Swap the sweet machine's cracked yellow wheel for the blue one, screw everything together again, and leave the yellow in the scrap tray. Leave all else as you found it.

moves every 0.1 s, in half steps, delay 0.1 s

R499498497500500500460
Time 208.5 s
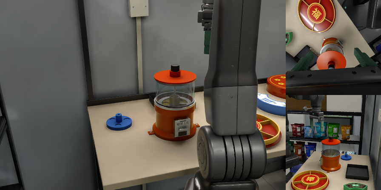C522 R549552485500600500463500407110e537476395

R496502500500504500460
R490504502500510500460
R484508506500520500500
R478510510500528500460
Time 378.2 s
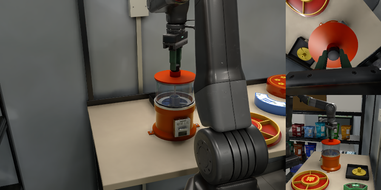C522 R522573501500600500448500415030e528481415

R501500498500500500500
hold
hold
hold
R501498498
hold
hold
hold
R501498498500500500522
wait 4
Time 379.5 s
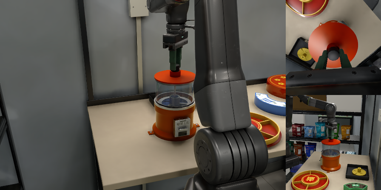C522 R522573501500600500447500415030e528481415

hold
hold
R499490497500502500500
R498476499500504500540
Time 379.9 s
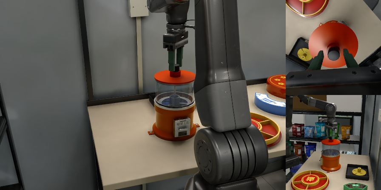C522 R523573501500600500447500415052e528481415

R500456496502504501540
R501436487502502501536
R504426473
R504426462
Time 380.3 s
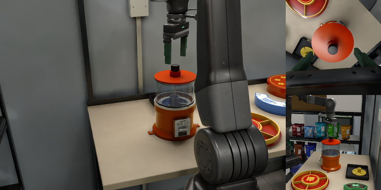C522 R523562500499600500445500416109e529480412

R506436450
R508448440
R507464442
R506480454
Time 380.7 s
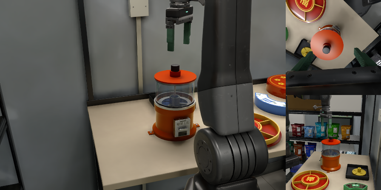C522 R524550489499600501445500416109e532477399

R502492472
R500496487
hold
hold
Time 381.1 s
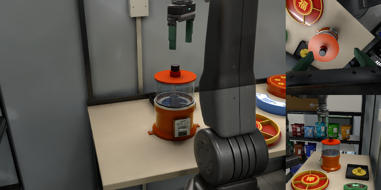C522 R525548484499600500445500416109e534476393

R500500500
hold
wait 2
R500500500
hold
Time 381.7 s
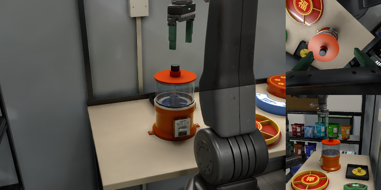C522 R525548484499600500445500416109e534476393

hold
hold
hold
hold
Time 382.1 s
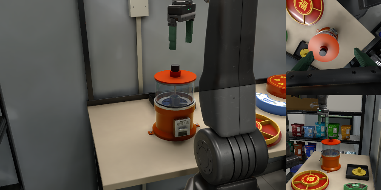C522 R525548485499600500445500416109e534476393

hold
hold
hold
hold
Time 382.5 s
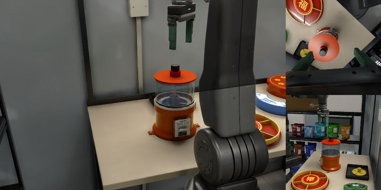C522 R525548485499600500445500416109e534476393

done
